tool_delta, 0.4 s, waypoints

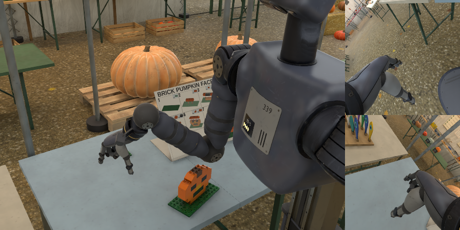R -166 659 877, -1 100 -1, -89 0 45, 67, tips 15 -8 124, 15 104 124, 6 44 74, -10 40 66, -21 39 60. L 218 811 429, 5 100 4, 93 -6 37, 96, tips 15 12 123, 21 -106 124, 4 -106 125, -13 -107 122, -28 -104 102. Base. Camera 1676, 1 48 88, 100 -2 0

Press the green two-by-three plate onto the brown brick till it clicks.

R424541538499500543470t501522486i500479490m500500500r500500500l500500500 L501501500500500500500 B500500500
